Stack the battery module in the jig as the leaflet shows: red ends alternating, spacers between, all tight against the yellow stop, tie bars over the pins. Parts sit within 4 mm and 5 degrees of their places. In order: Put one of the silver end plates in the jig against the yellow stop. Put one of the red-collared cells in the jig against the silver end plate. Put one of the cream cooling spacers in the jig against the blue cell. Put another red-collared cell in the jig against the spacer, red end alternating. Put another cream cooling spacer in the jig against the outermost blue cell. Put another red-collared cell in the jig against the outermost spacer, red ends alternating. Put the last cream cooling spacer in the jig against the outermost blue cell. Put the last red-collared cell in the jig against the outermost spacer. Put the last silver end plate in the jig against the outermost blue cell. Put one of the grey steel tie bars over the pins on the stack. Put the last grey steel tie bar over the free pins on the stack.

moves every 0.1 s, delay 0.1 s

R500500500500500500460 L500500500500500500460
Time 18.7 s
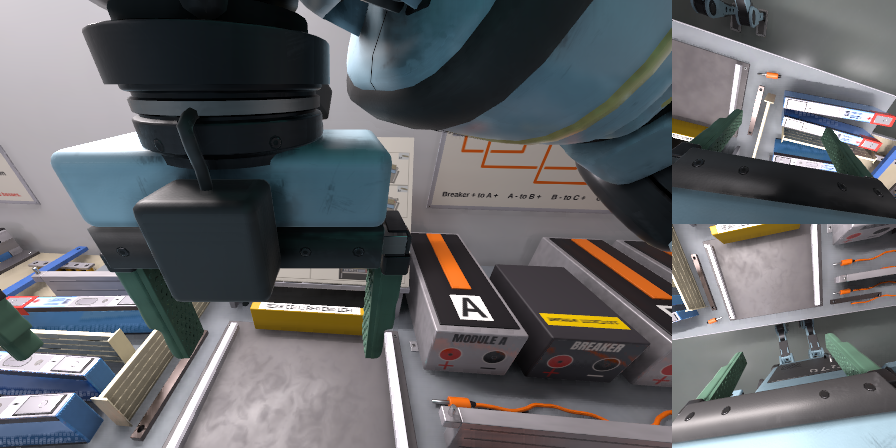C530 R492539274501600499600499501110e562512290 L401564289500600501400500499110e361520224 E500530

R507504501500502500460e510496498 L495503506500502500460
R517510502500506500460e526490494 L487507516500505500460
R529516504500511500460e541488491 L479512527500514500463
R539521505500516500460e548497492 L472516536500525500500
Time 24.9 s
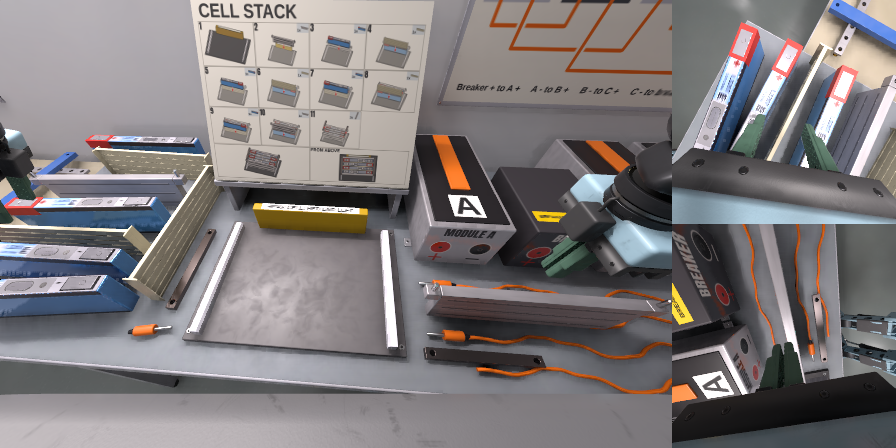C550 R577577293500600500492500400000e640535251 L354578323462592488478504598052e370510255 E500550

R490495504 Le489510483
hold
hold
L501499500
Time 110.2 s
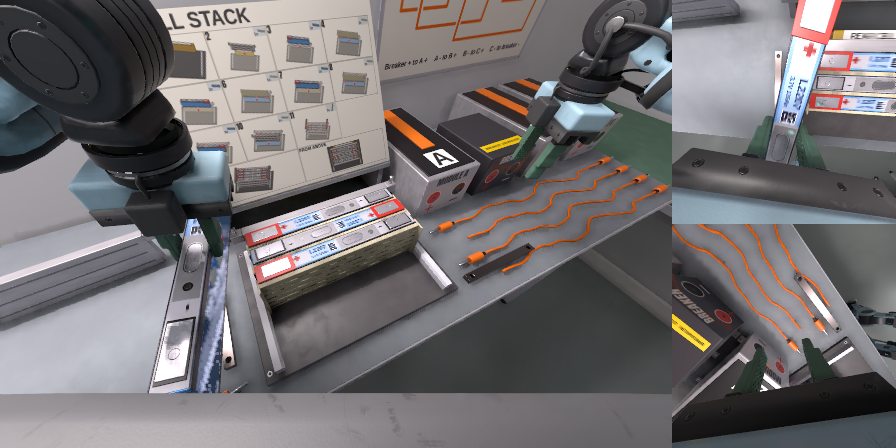C550 R590573344500600500493500400050e624529275 L459565293489599497598512518032e390522283 E500550

L528491503501530502500e528485512
L528491503501530502500e528487511
L529491504501529502500e528490511
L530492504501530502500e529496512
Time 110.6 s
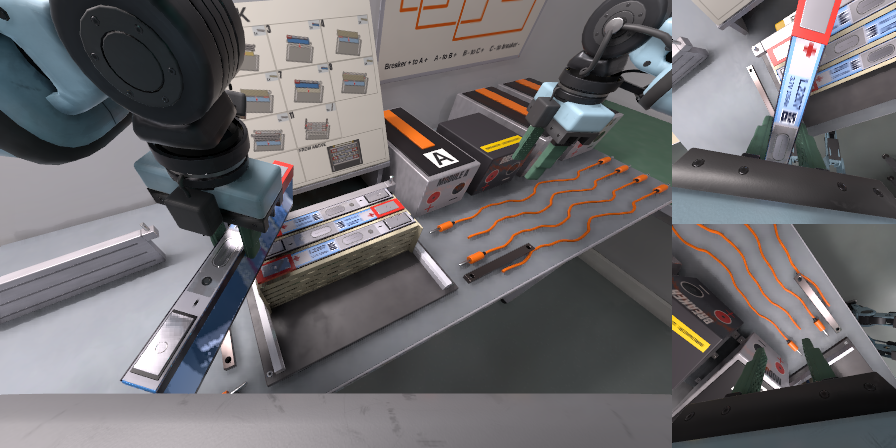C550 R590573344500600500493500400050e624529275 L471564294486599504595514472032e402517289 E500550

L531492504502530502500e530497511
L533492503502530501500e529496509
L535491503502529501500e530496508
L537492503502528501500e532499508
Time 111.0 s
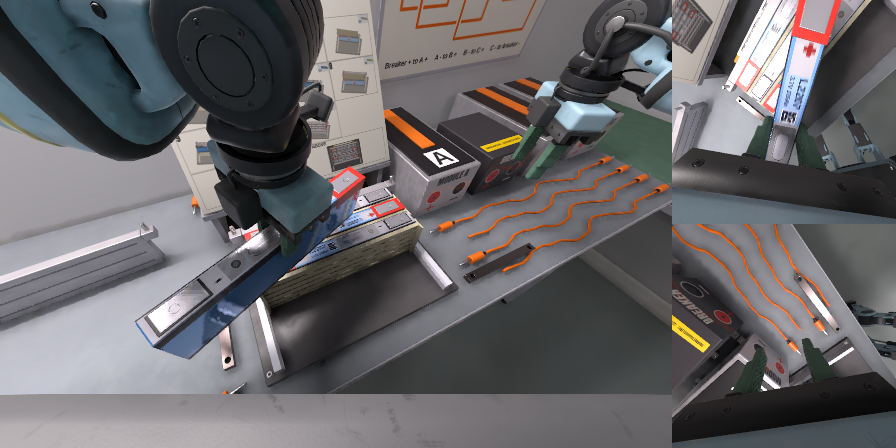C550 R590573344500600500493500400050e624529275 L484563296487599511571517432032e414517294 E500550

L542496504502523501500e536498507
L546500505502516500500e542500506
L543514504502508500500e538507506
L535529502e534512505
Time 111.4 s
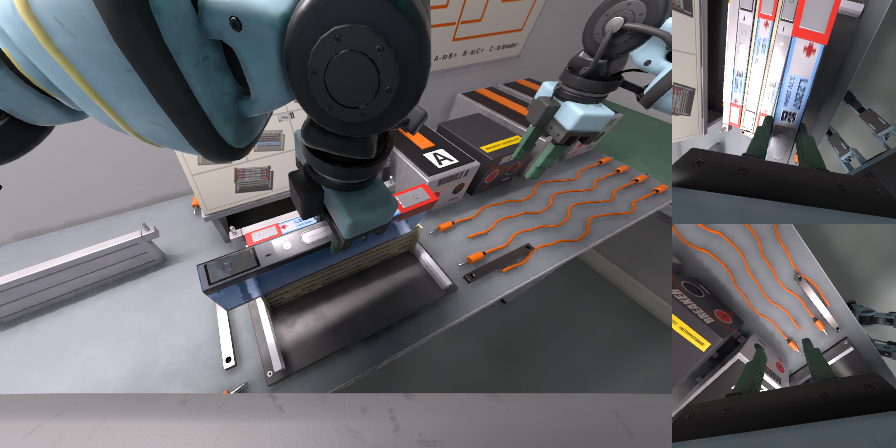C550 R590573344500600500493500400050e624529275 L502564298491598517543519412032e430518298 E500550

L520539501e520515505
L507542500e509522505
L500536499e501522505
L499525498e502513502
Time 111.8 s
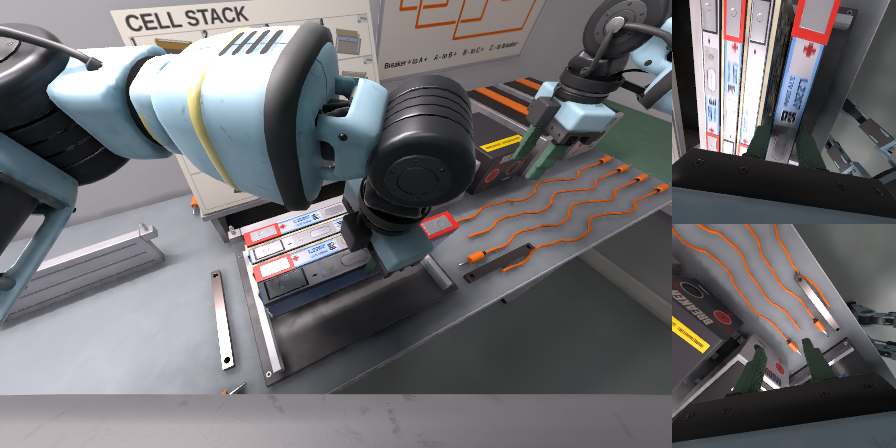C550 R590573344500600500493500400050e623529275 L512581299492598518541520411032e440526300 E500550

L500511498e500506501
Le500499500
hold
L500492499501500500500
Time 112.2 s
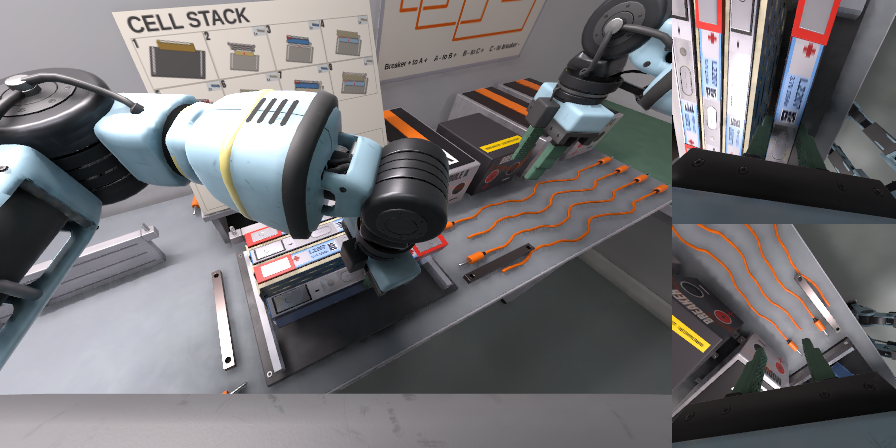C550 R590573344500600500493500400050e624529275 L512591299492598517541519411032e440531301 E500550

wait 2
L500493499
hold
L500493498
hold
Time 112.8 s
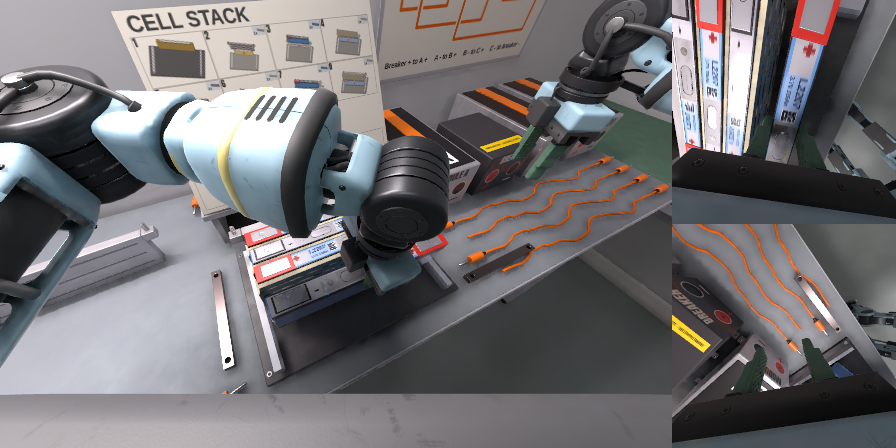C550 R590573344500600500493500400050e624529275 L512590299492598517541519411032e440531301 E500550

hold
hold
L496497502e495498500
L492500504501499501500e493499500
L492505504e496501500
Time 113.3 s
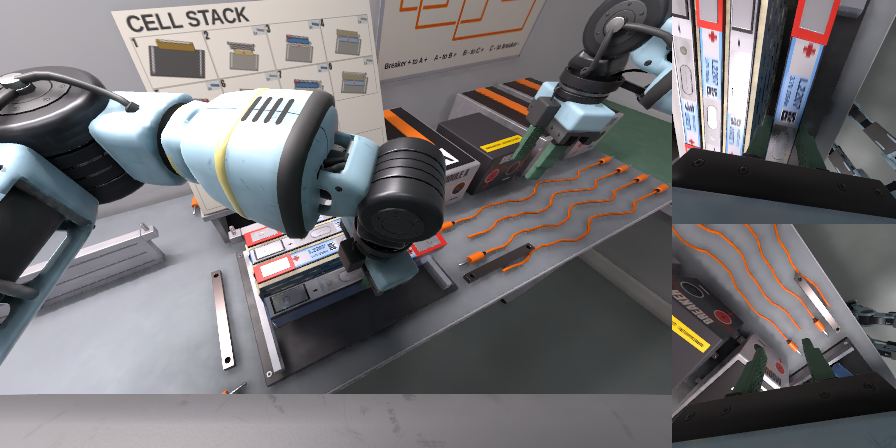C550 R590573344500600500493500400050e623529275 L511590299492598517541519411032e439531301 E500550

L497508502e497504501
L499508502e498506501
L499503502e499502500
L498499504e498498500
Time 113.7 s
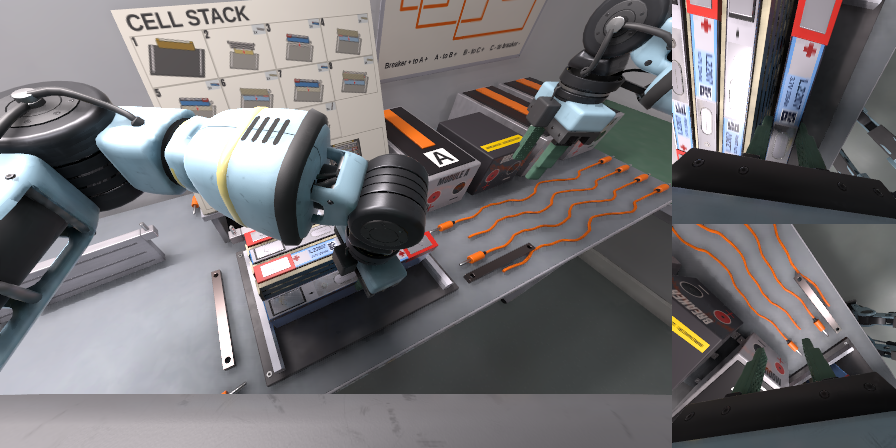C550 R590573344500600500493500400050e624529275 L509596301492598517542519411032e438535302 E500550

L497500506e498499500
L496502508e498500500
L496503508e498500500
L497504504e500500500
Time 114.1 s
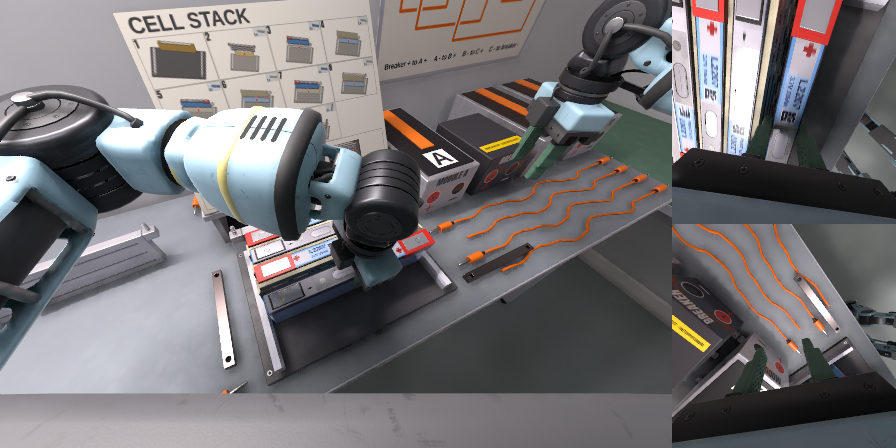C550 R590573345500600500493500400050e624529275 L509596304492598517542518411032e436535302 E500550

Le501499500
hold
hold
L499504500502499501514
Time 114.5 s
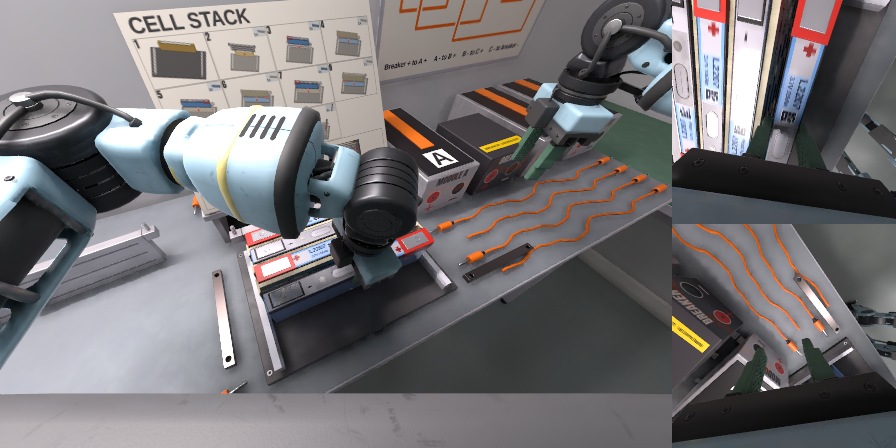C550 R590573345500600500493500400050e624529276 L508596304492598516542518411032e436535302 E500550

L501499497502499501506
L501492496e505490499
L500483497501500501500
L499474498
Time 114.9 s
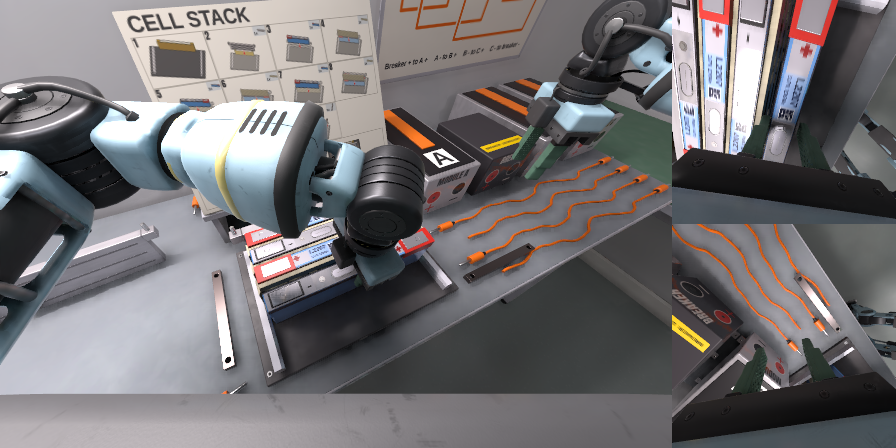C550 R590573344500600500493500400050e624529275 L509594303492598518543519412038e437533301 E500550

L494468499
L477470498
L459477496500498500503
L448485495499489500500e452490491
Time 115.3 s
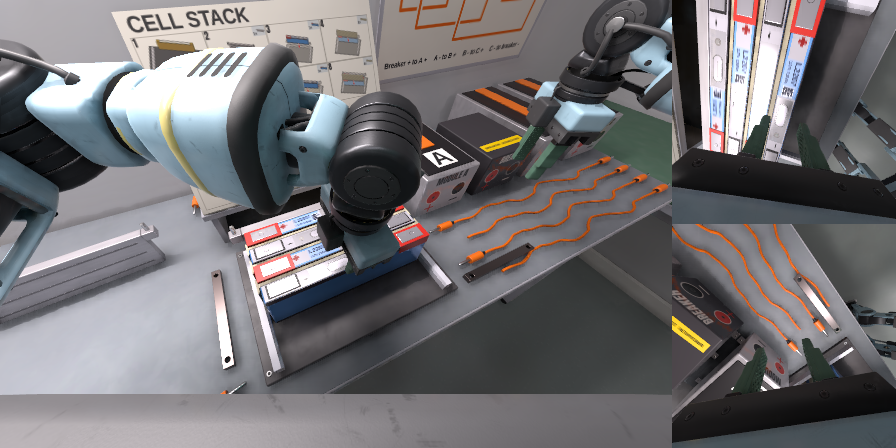C550 R590573344500600500493500400050e623529275 L502581302491598518543520412038e432527300 E500550

L445492494498478500500e450492488
L446497493498471499500
L448500493498468499500
L450500494498467499500
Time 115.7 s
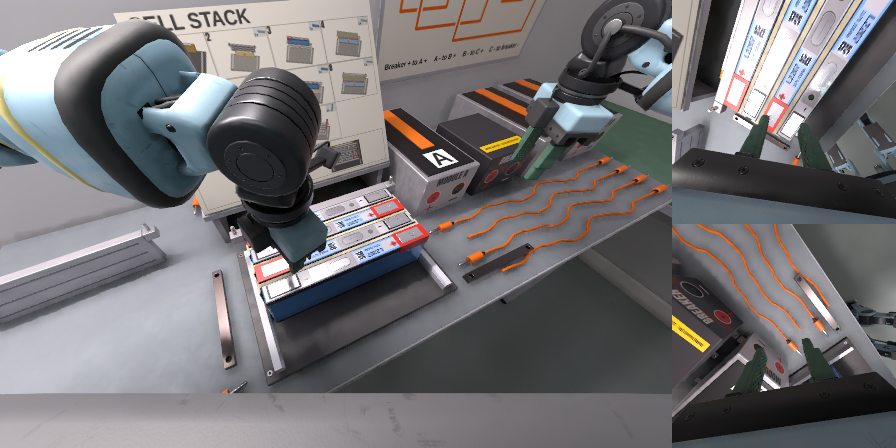C550 R590573345500600500493500400050e624529276 L479578300488598513569517430041e411524296 E500550

L453500494498467499500
L455501494499468499500e460501477
L457501495499468499500e461502475
L458500495499468499500e463504473
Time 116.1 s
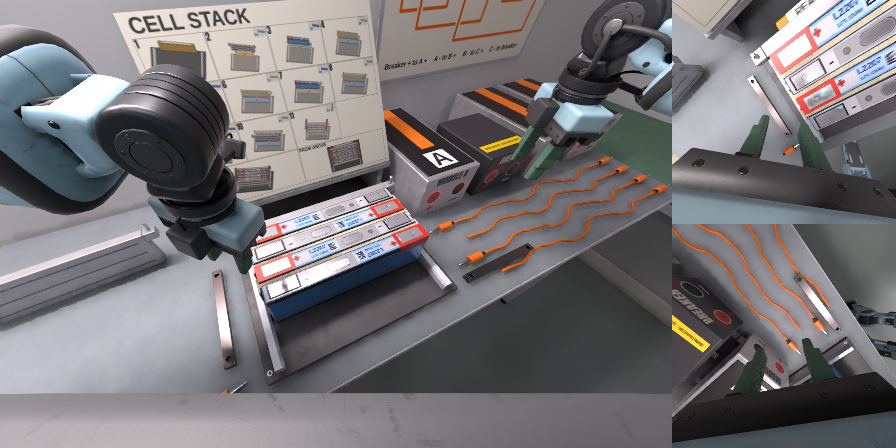C550 R590573345500600500493500400050e624529275 L459579297486599505594514470041e392526286 E500550

L459500495499468499500e465506471
L460500495500468499500e467506469
L461500495500468499500e468507467
L461500495501468498500e471507464
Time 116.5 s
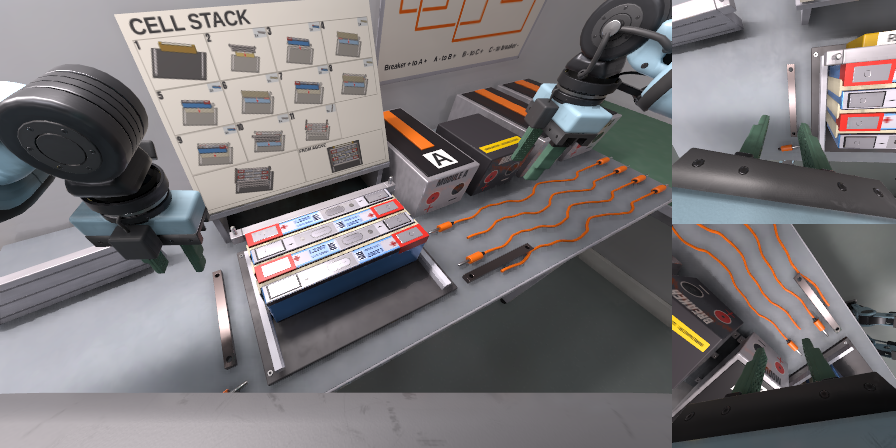C550 R590573345500600500493500400050e624529276 L442579295489599498598512518041e377529274 E500550

L461500496501468498500e473508462
L461500496501468499500
L462500497501468499500
L462500498501468499500
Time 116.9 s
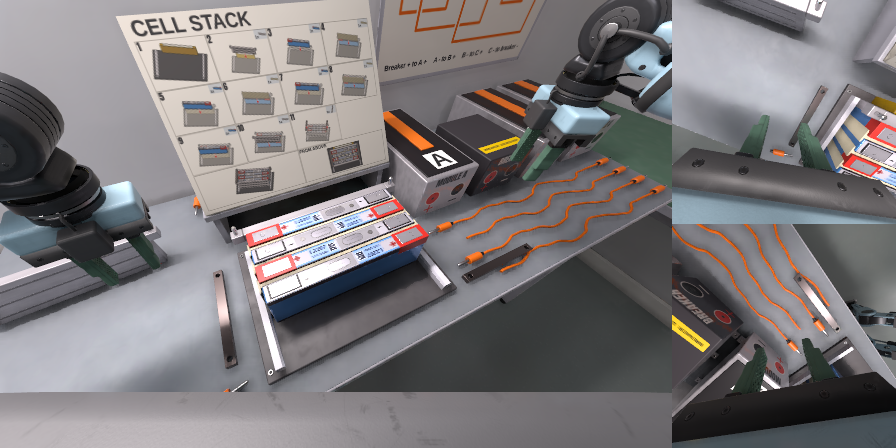C550 R590574345500600500493500400050e624529276 L425580294493600495578508561041e365533258 E500550

L461500498501468499500
L460501499502468500500
L459502500502468500500
L458502501502468500500
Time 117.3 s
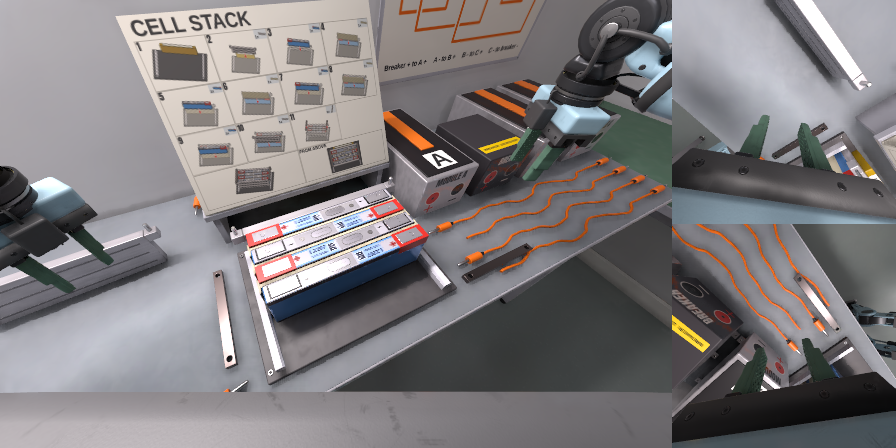C550 R590574345500600500493500400050e624529276 L410580293498600495546506589041e358538242 E500550

L457502502502468500500
L455503504502469500500
L454504507502469501500
L453507514502468501500e499507490
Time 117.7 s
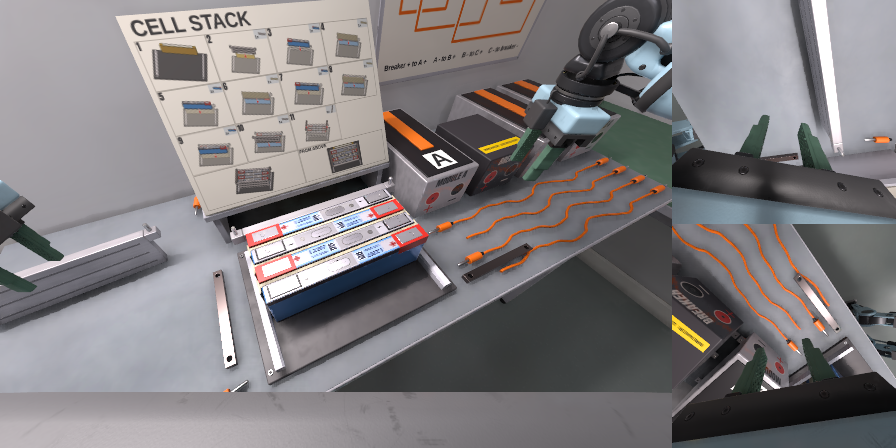C550 R590574345500600500493500400050e624529276 L391581294501600497500503600041e355541229 E500550

L454511519502469501500
L462517521501476501500
L472520521501485501500
L484522514501493501500
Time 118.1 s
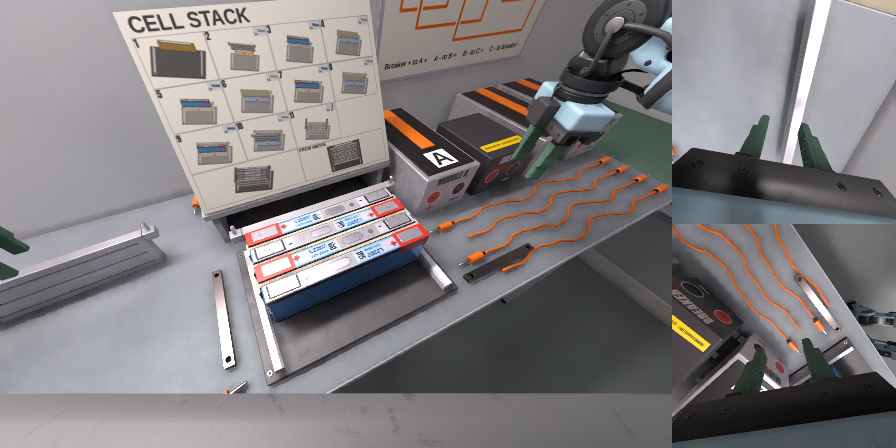C550 R590573344500600500493500400050e624529275 L371586301501600499455501589041e355542226 E500550

L494520507
L499513502
L500505501500500500500
hold
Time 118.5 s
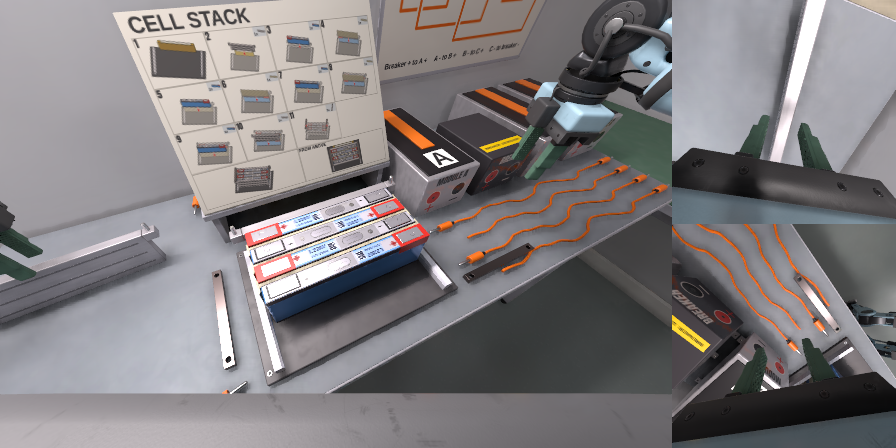C550 R590573344500600500493500400050e624529275 L367593304500600500452500588041e355543228 E500550

hold
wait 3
L501500501
hold
hold
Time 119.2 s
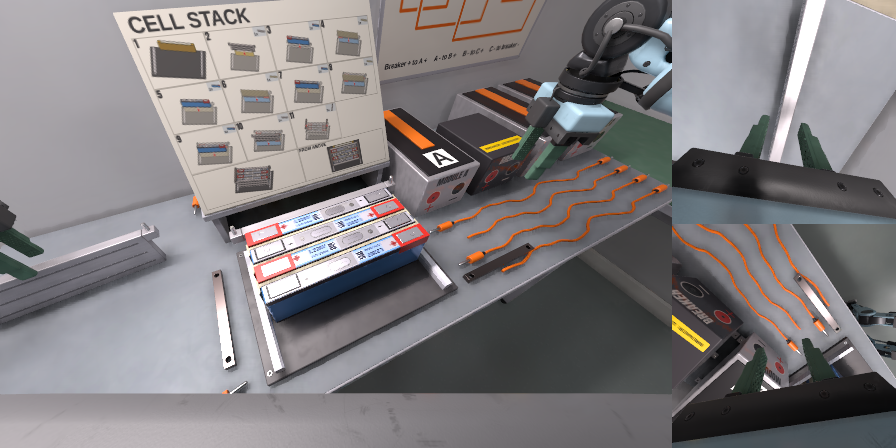C550 R590573344500600500493500400050e624529275 L368593304500600500451500587041e355543228 E500550

hold
L499508499
L498516498
L498518499500499500500
L499514500
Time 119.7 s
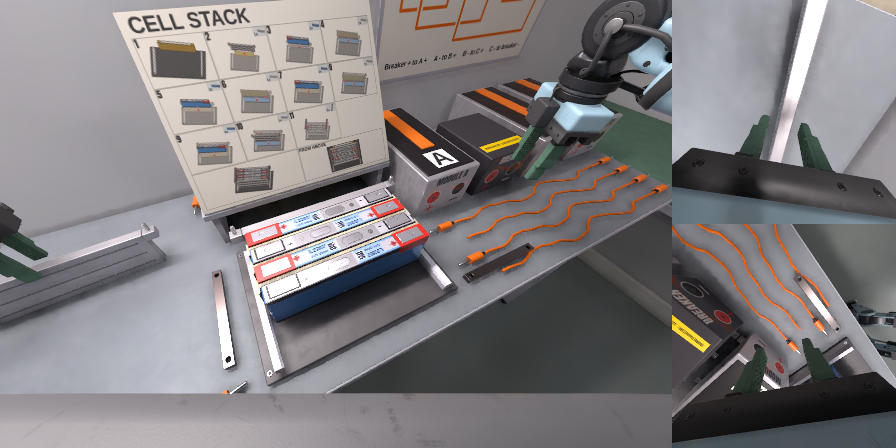C550 R590573344500600500493500400050e624529275 L367596304500600500451500587041e355543228 E500550

L500508500
hold
hold
L500500500500500500460
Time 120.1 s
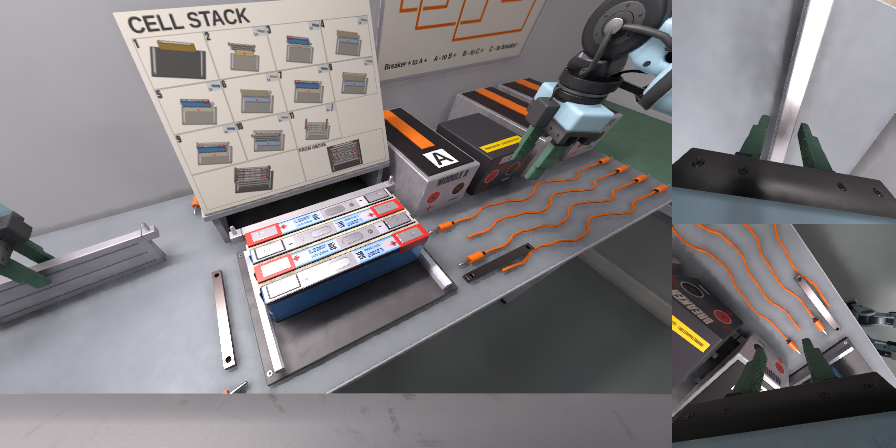C550 R590573344500600500493500400050e624529275 L367600304500600500451500587041e355543228 E500550

hold
hold
hold
hold
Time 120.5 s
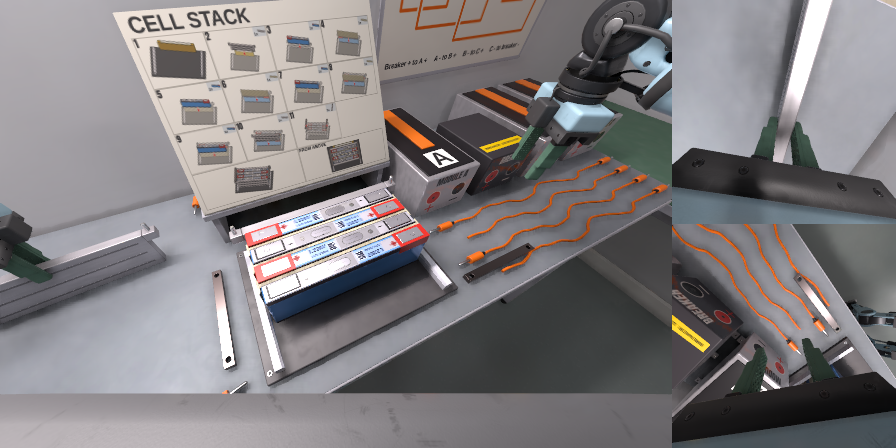C550 R590573344500600500493500400050e624529275 L367600304500600500451500587020e355543228 E500550

hold
L501487499
L502473499
L505457497
L511447492
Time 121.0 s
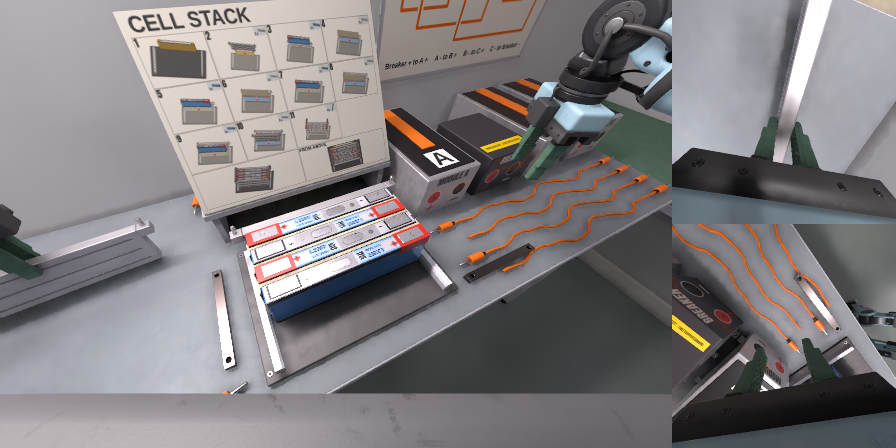C550 R591573344500600500493500400050e624529275 L368593304500600499451501587020e355543228 E500550

L520449485
L529457480
L538468479
L545475482
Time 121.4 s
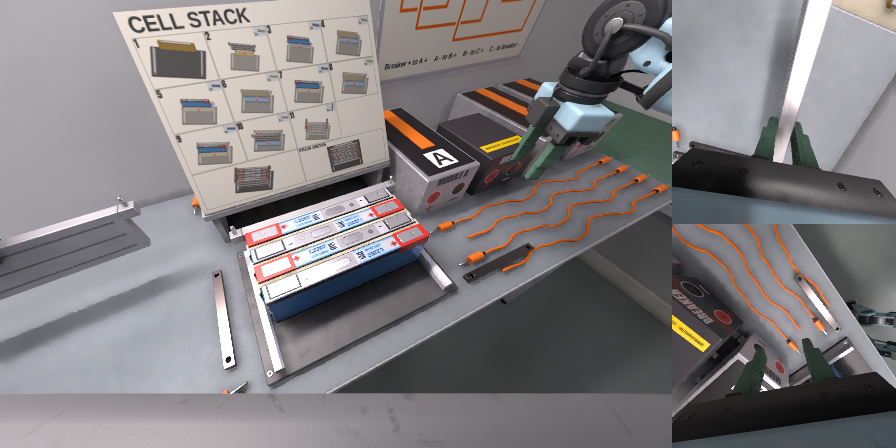C550 R591573344500600500493500400050e624529275 L377574297500600500450500587020e355541226 E500550

L551482487500501500500
L553486492
L554489495501501500500e506491527
Re501499500 L555491497e507487531
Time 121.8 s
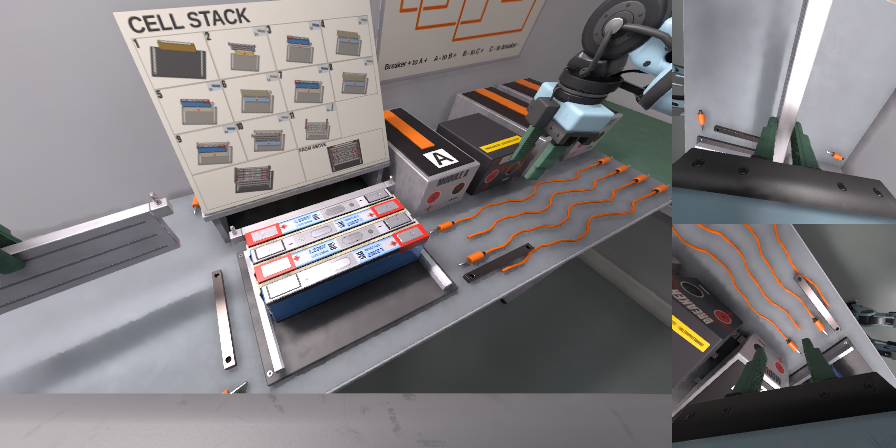C550 R590573344500600500493500400050e624529275 L399568292500600500451500587020e356539231 E500550

L556493498502502501500e510487537
L556495499e514486542
L556496501502502501500e518485545
L555496502502502501500e522483546
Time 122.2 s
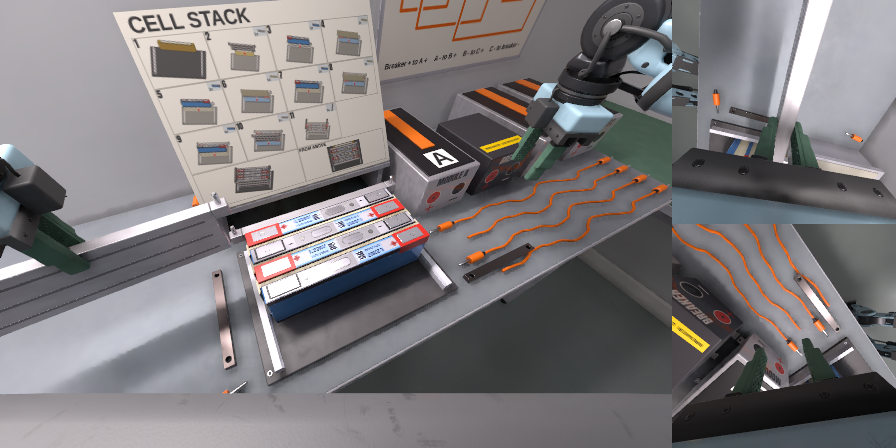C550 R591573344500600500493500400050e624529275 L422567291498600502452497588020e360534247 E500550

L555497502502502501500e528484548
L556497502503502501500e533481547
L556497502503502501500e539482546
L556497502503502501500e544483544
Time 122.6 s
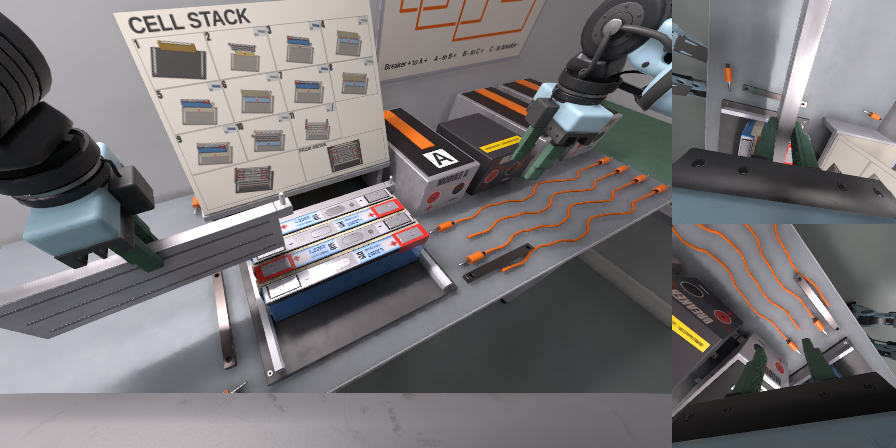C550 R590573345500600500493500400050e624529275 L445567292496600506454493588020e372527267 E500550

L555498502503502501500e547484540
L555497503503502500500e550482534
L555497502502502500500
L556497503502502501500
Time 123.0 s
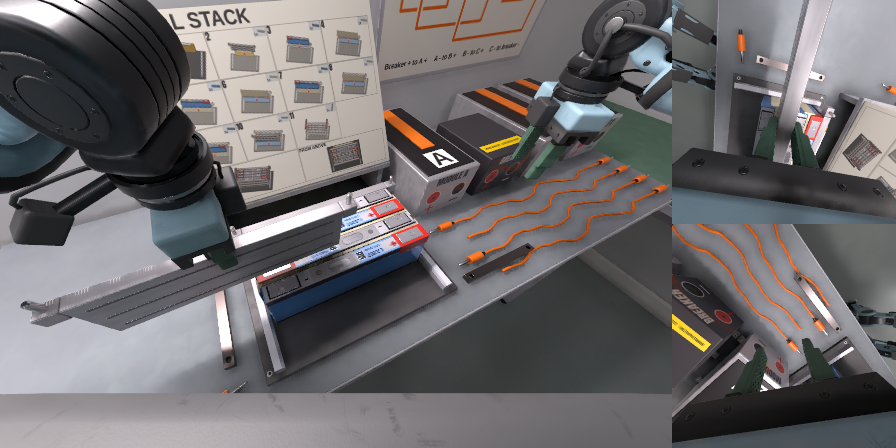C550 R590573345500600500493500400050e624529275 L468567293495599510456489589020e392520284 E500550

L556497503503502501500
L556497502
L555497502502501500500e557491512
L554499502e555493508
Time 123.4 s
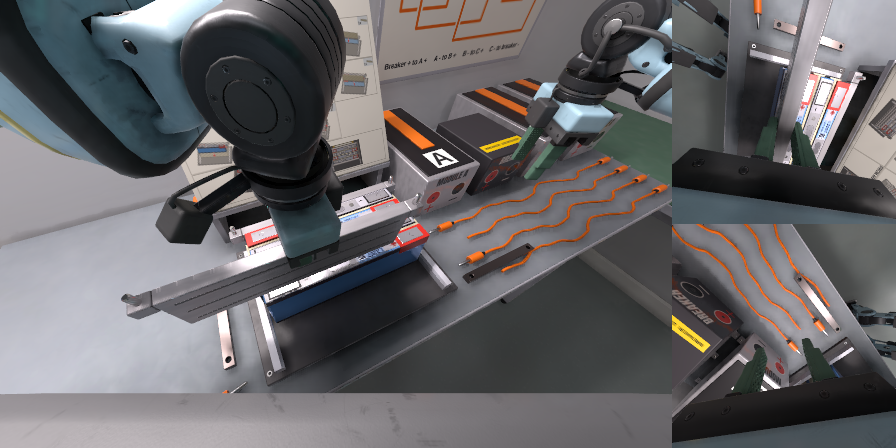C550 R590573344500600500493500400050e624529275 L492566294493599512458486590020e416516295 E500550

L551507502e552500506
L544518502e544507505
L526533501e526516506
L510542500e512520506
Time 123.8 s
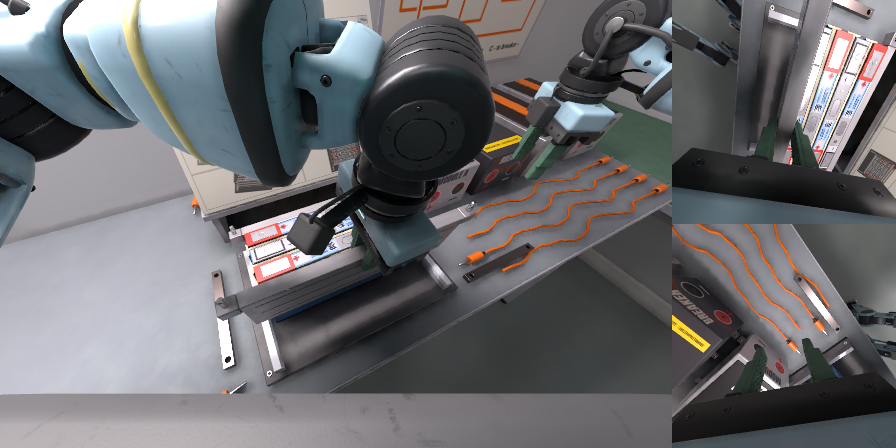C550 R590573344500600500493500400050e623529275 L512573295493599513458485590020e437516298 E500550

L500540499e504519506
L499529499e502514503
L500513500
hold
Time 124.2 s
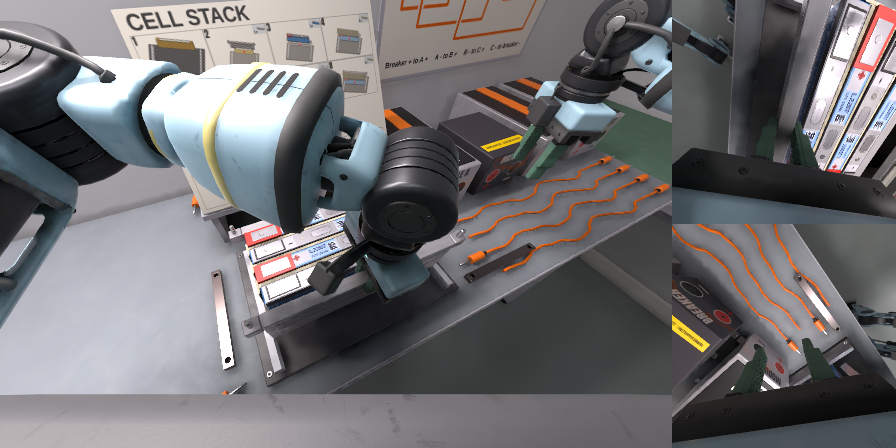C550 R590572344500600500493500400050e624529275 L513588294494599513458485590020e441524300 E500550

hold
hold
L499500503501500500500
L499504506502500500500
L498509506
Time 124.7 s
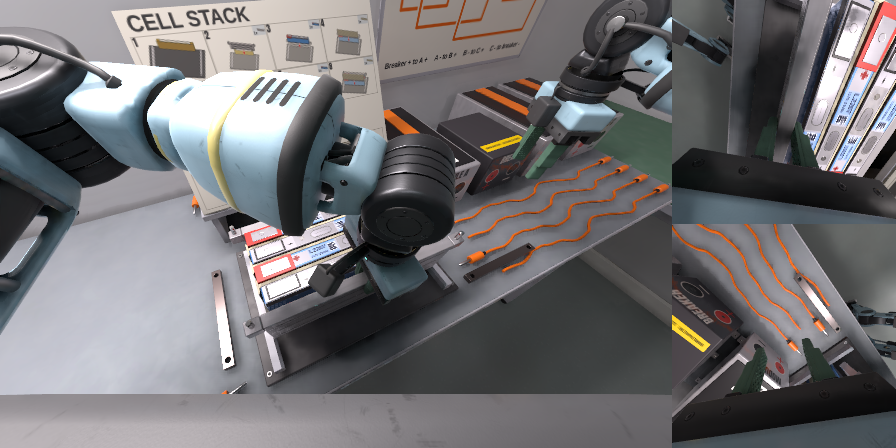C550 R590572344500600500493500400050e624529275 L513589295494599514458485590020e441525300 E500550

L498512504
L499510503
L499507503
L498505503
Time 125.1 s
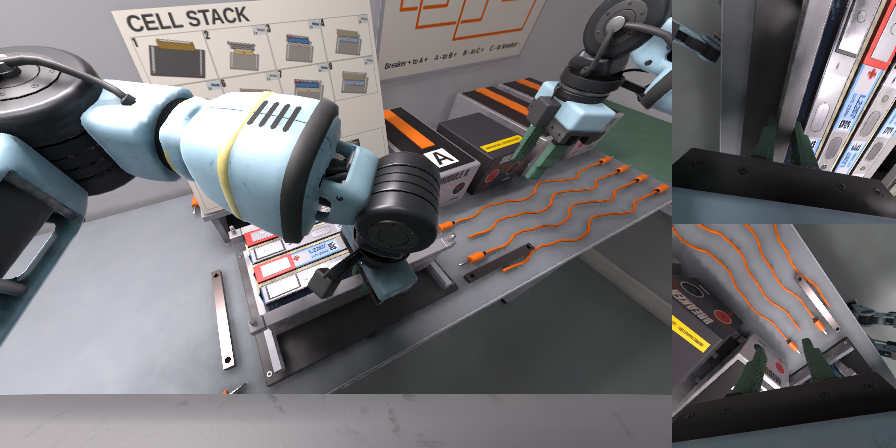C550 R590572344500600500493500400050e624529275 L512594297494599515458484590020e440528301 E500550

L498503503
L499500503
L499500502501500500500
hold
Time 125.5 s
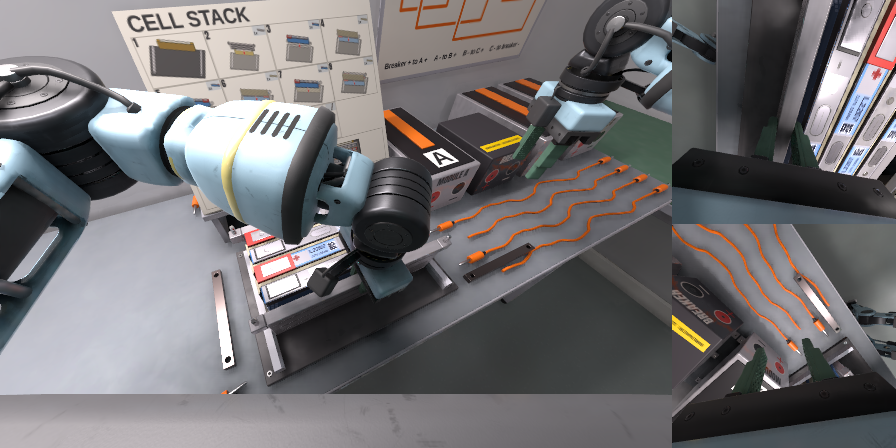C550 R590572344500600500493500400050e624529275 L512596299494599514458485590020e439530301 E500550

hold
R500500501 L500501500501500500515
R501500501 L502499499501500500505
R501500501 L501493500
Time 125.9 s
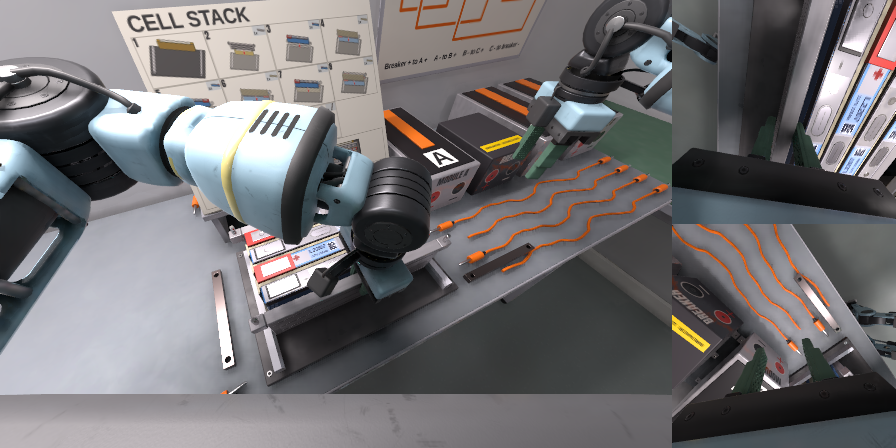C550 R591572345500600500493500400050e624529276 L512596298495599513458486590031e439530301 E500550

L499484504
L498474504
L493467504502501501505
L479469502501506501500e478479495
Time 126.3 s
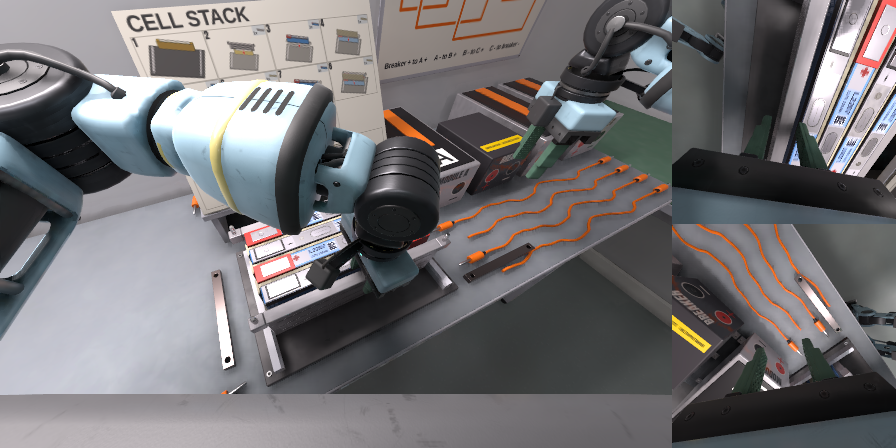C550 R591572345500600500493500400050e623529275 L512589298495599514458485590036e439527301 E500550

L464478500499513500500
L453488500498520499500
L449496499497526500500
L449500499497529500500
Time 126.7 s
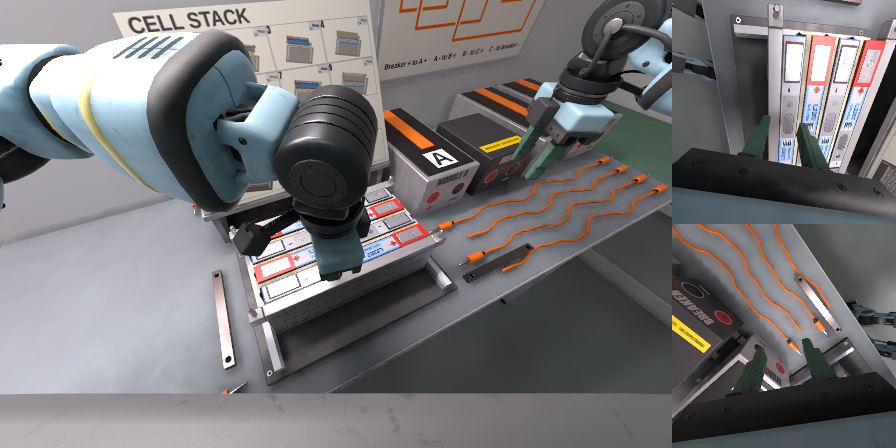C550 R591573345500600500493500400050e624529276 L496581298498599513479487597038e423523298 E500550

L451502499497531500500e444509481
L453504499497531501500
L454505500497531501500
L454508500497531502500
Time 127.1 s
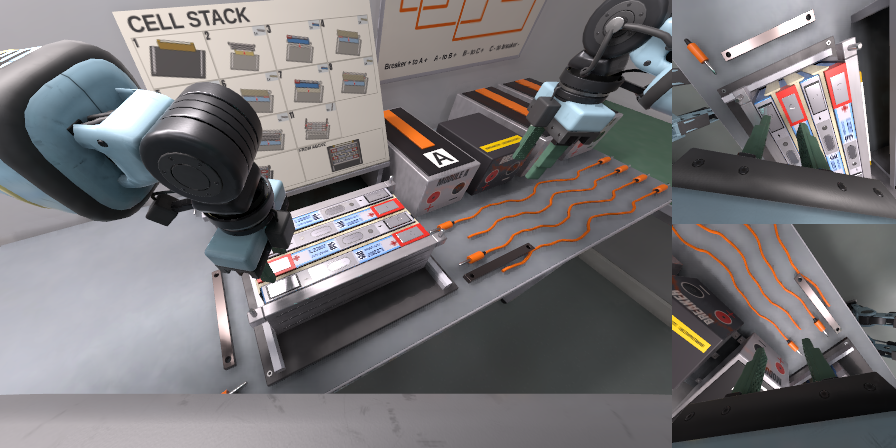C550 R591573345500600500493500400050e624529276 L475582298503600509524491597038e399527291 E500550

L455512499497531502500
L457518499497531502500
L459524499498531502500e467515471
L464533500498530503500
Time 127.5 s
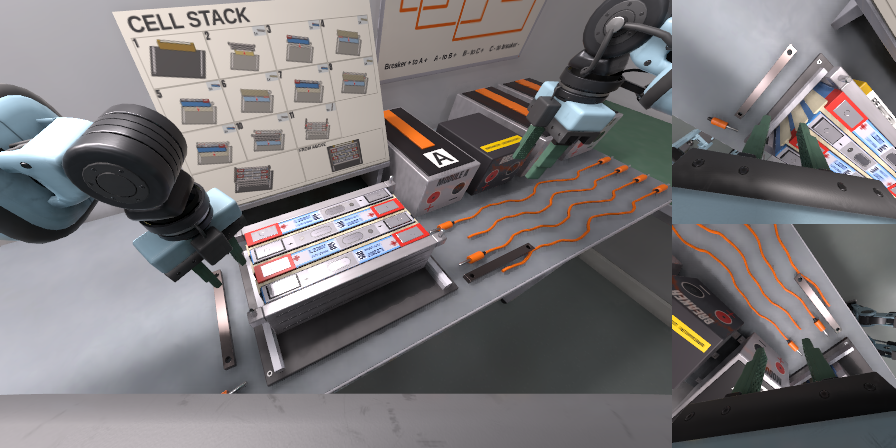C550 R591573345500600500493500400050e624529276 L456588298503600503565495576038e381535279 E500550

L471539500498528503500
L481541500499524502500
L490538500500518501500
L497531499500510501500
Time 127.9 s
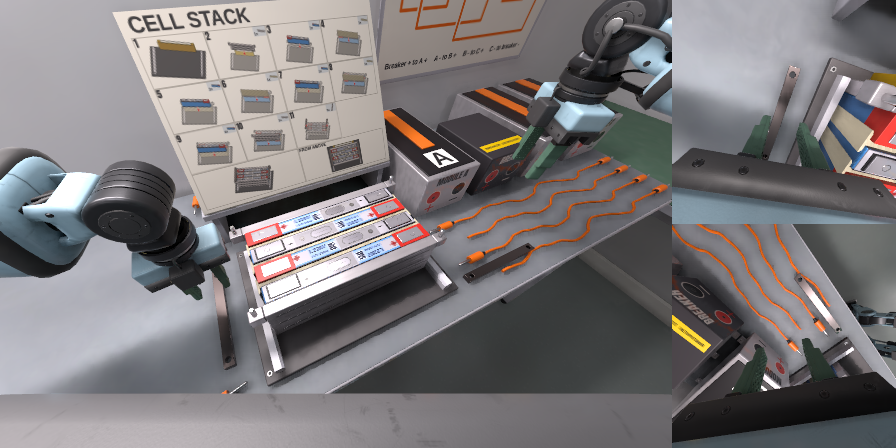C550 R591573345500600500493500400050e624529275 L445605298501600500589499546038e373543271 E500550

L499522500
L500512500
hold
hold
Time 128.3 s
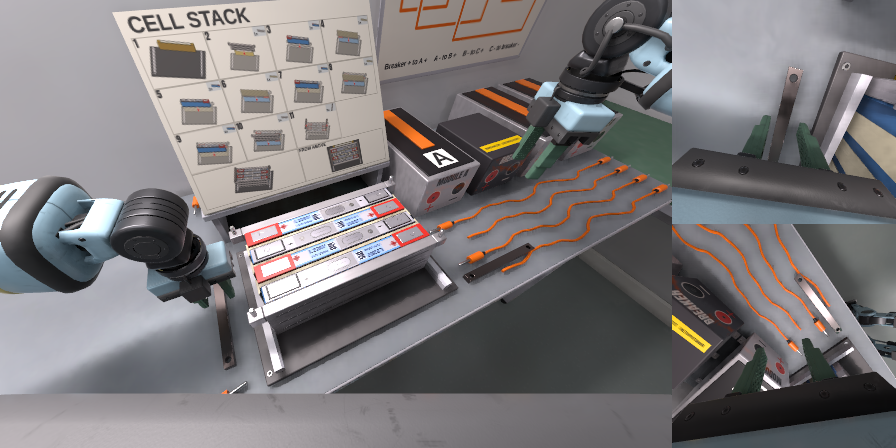C550 R591573345500600500493500400050e624529275 L444613298500600500591500541038e373548271 E500550

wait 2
L499505501
L497510502
L498511501
L499509500e500500500
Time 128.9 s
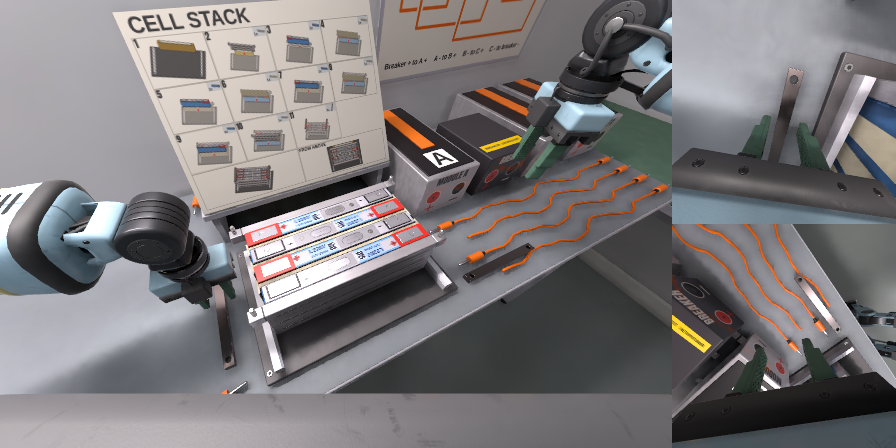C550 R591573345500600500493500400050e623529276 L444615298500600500591500541038e372549270 E500550

L500506500
hold
hold
L500500500500500500462
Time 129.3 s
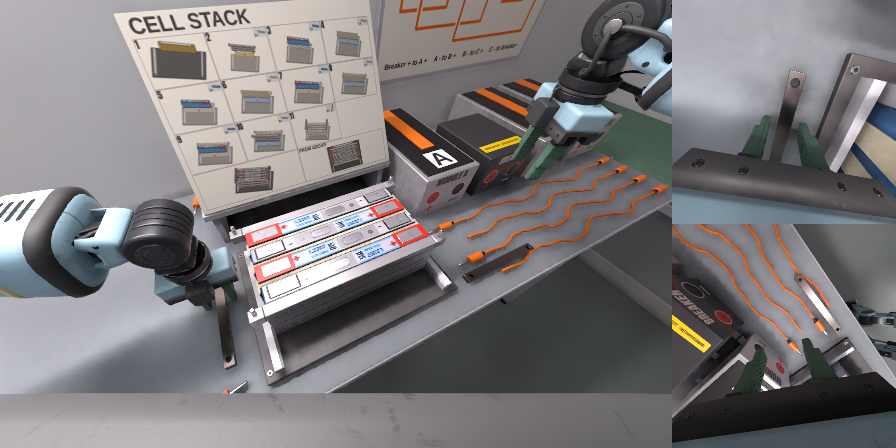C550 R591573345500600500493500400050e624529276 L443618299500600500591500541038e373549271 E500550

hold
hold
hold
hold
